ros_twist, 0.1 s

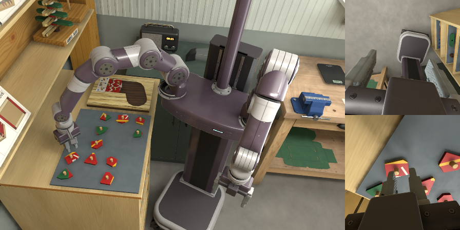R 417 -497 75, -1 0 -100, -94 33 1, 25. L 395 207 235, 0 0 -100, 0 -100 0, 94. Base. Camera 950 193 1127, -64 -27 -72, -45 89 7

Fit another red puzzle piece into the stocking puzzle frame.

right_twist: {linear: {x: 0.038, y: 0.004, z: -0.013}, angular: {x: 0.00, y: 0.00, z: 0.00}}
right_gripper: {position: 0.025}
left_twist: {linear: {x: 0.000, y: 0.000, z: 0.000}, angular: {x: 0.00, y: 0.00, z: 0.00}}
left_gripper: {position: 0.094}
cmd_vel: {linear: {x: 0.000, y: 0.000}, angular: {z: 0.00}}
